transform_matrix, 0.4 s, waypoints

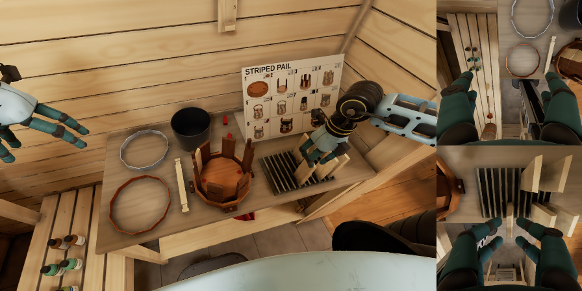R 332 -380 982, 0 0 -100, 0 -100 0, 21, tips 19 -19 131, 19 19 131, -19 19 131, -19 -19 131. L 434 264 1153, 0 0 -100, 0 -100 0, 112, tips 19 66 131, 19 -66 131, -19 -66 131, -19 66 131. Base. Head -15 54. Camera 123 -20 1460, 56 -15 -81, -26 -96 0
right matrix: 1.000 -0.001 -0.001 0.332 -0.001 -1.000 0.000 -0.380 -0.001 0.000 -1.000 0.982; gripper: 0.021; thumb: 0.019 -0.019 0.131; index: 0.019 0.019 0.131; middle: -0.019 0.019 0.131; ring: -0.019 -0.019 0.131
left matrix: 1.000 0.000 -0.003 0.434 0.000 -1.000 -0.001 0.264 -0.003 0.001 -1.000 1.153; gripper: 0.112; thumb: 0.019 0.066 0.131; index: 0.019 -0.066 0.131; middle: -0.019 -0.066 0.131; ring: -0.019 0.066 0.131
base: 0.000 0.000 0.000
head: -0.266 0.948

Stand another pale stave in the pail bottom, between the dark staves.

right matrix: 1.000 -0.001 -0.001 0.331 -0.001 -1.000 0.001 -0.379 -0.001 -0.001 -1.000 0.959; middle: -0.019 0.018 0.131
left matrix: 1.000 0.000 -0.003 0.435 0.000 -1.000 -0.001 0.264 -0.003 0.001 -1.000 1.153
